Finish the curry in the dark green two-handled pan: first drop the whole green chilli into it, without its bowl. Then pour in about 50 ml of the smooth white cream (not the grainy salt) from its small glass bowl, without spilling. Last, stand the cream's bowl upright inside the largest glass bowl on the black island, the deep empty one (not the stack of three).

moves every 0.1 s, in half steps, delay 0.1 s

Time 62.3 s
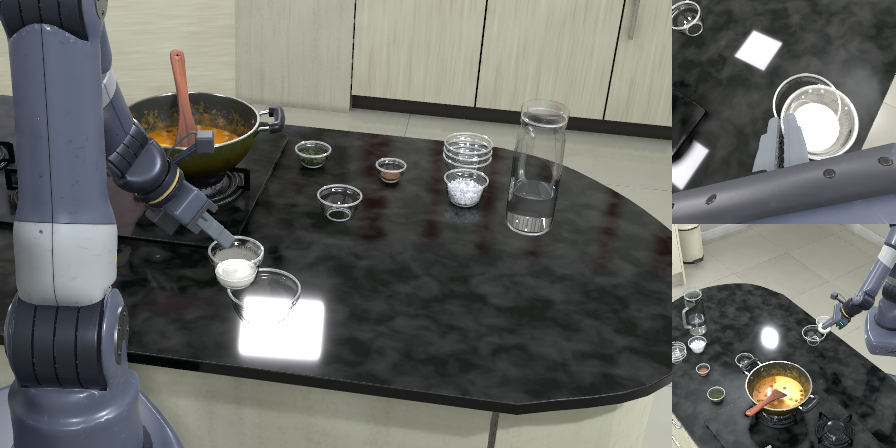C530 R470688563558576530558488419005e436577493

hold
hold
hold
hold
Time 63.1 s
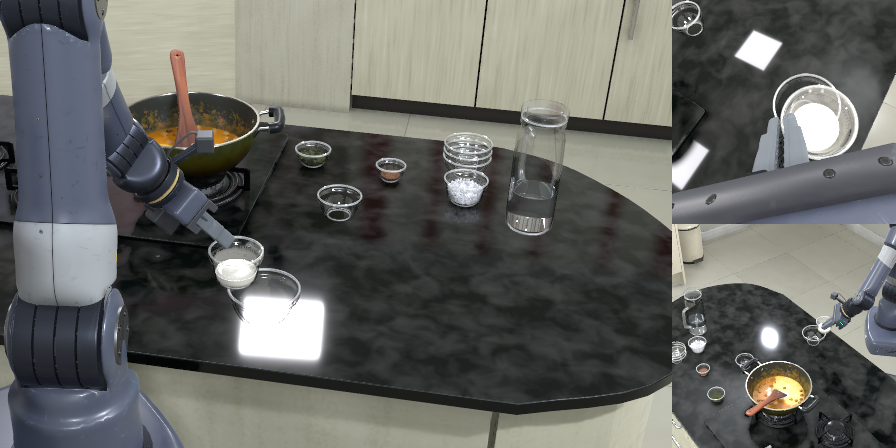C530 R470688563558576530558488419005e436577493

hold
hold
hold
hold
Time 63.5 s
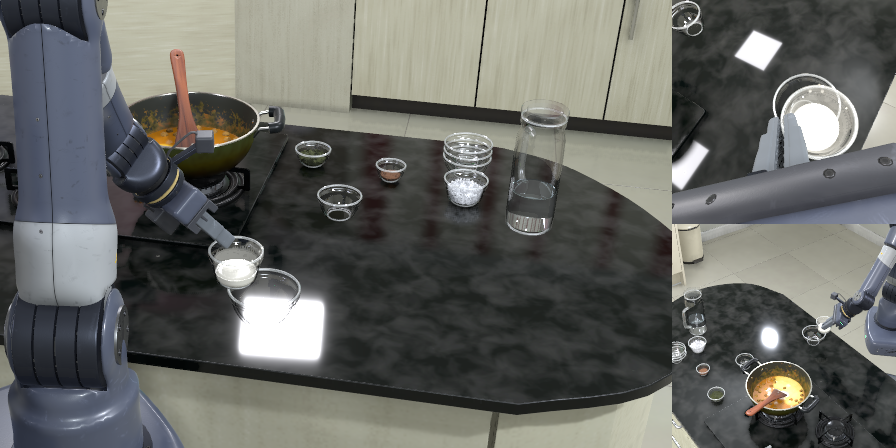C530 R470688563558576530558488419005e436577493

hold
hold
hold
hold
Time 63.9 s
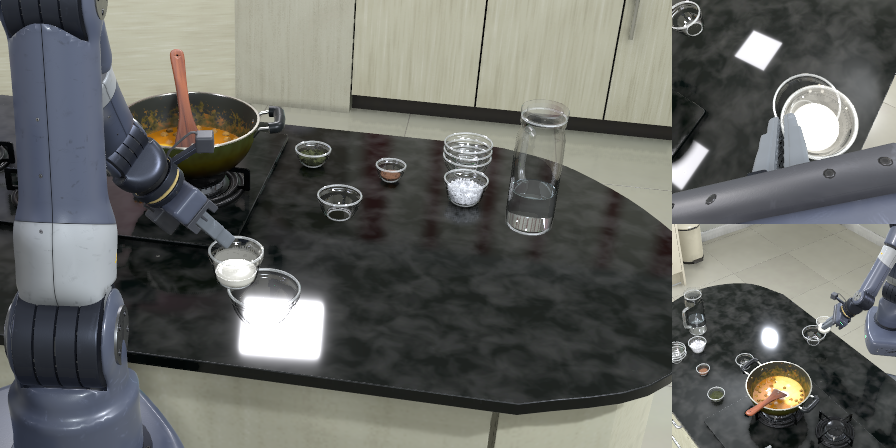C530 R470688563558576530558488419005e436577493

hold
R506500501
R516504503
R526508510
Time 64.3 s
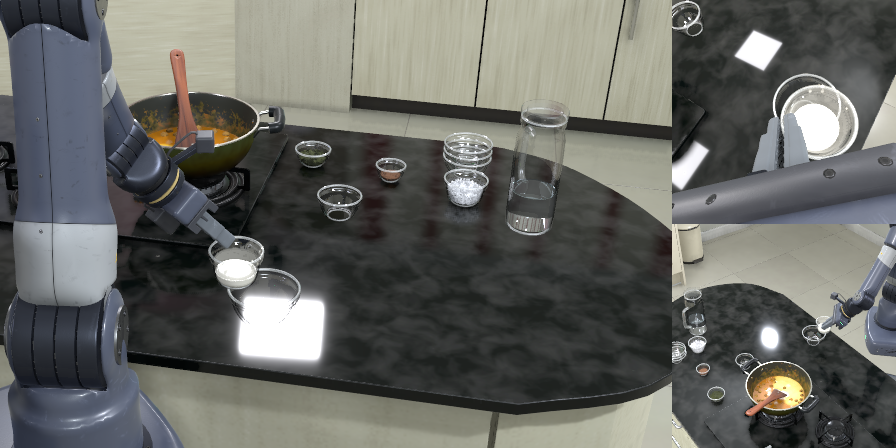C530 R470689563558576530558488419005e436577493

R534512514500500498500
R536522514
R532528513
R523534509
